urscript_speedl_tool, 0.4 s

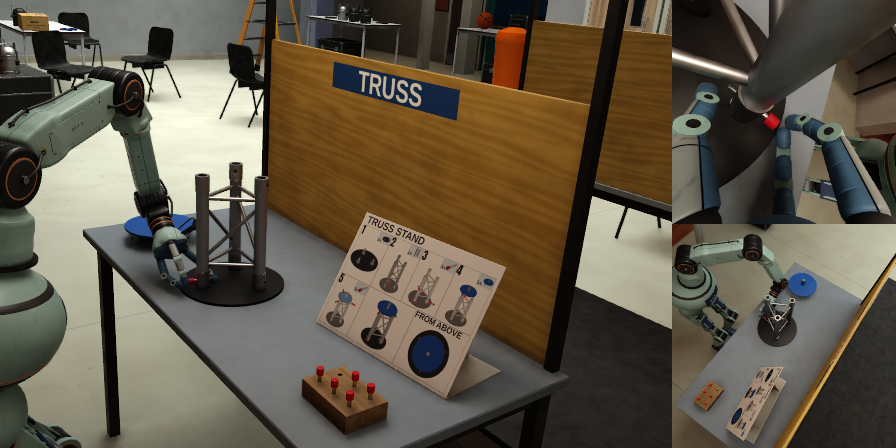R -329 730 1600, 47 58 -67, -73 -17 -66, 55, tips 0 -86 146, 9 5 147, -9 5 147. Base. Camera 1484, 2 33 94, 100 -6 0

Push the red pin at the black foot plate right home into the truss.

speedl(in_tool([-0.007, -0.014, -0.007, -0.08, -0.01, 0.07]), a=5)
rq_move(157)
set_thumb([0.000, 0.000, 0.000])
set_index([0.000, 0.000, 0.000])
set_middle([0.000, 0.000, 0.000])
set_base([0.000, 0.000, 0.000])
